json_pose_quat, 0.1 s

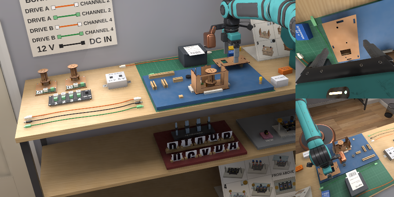R 723 304 74, -1 0 -100, -94 -34 1, 110. Camera -995 382 808, 86 17 -48, 15 -99 -8
{"arm": {"position": [0.723, 0.304, 0.074], "rotation": [0.005, 0.819, -0.574, -0.004], "gripper": 0.110}}

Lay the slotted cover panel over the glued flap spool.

{"arm": {"position": [0.723, 0.304, 0.070], "rotation": [0.004, 0.819, -0.574, -0.003]}}
